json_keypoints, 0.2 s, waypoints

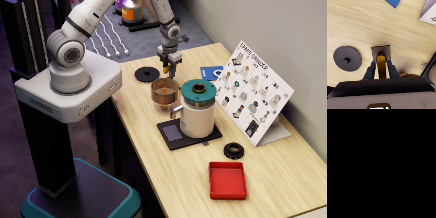R 238 426 94, 0 0 -100, 97 -23 0, 34. Base. Camera 1201 -1017 1343, -43 63 -64, 82 57 0
{"arm": {"points": [238.6, 425.8, 213.5, 211.9, 431.7, 93.6, 264.2, 419.4, 93.4]}, "base": [0.0, 0.0, 0.000]}

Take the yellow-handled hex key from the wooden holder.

{"arm": {"points": [238.6, 425.8, 213.7, 228.3, 427.8, 93.7, 247.8, 423.3, 93.6]}}
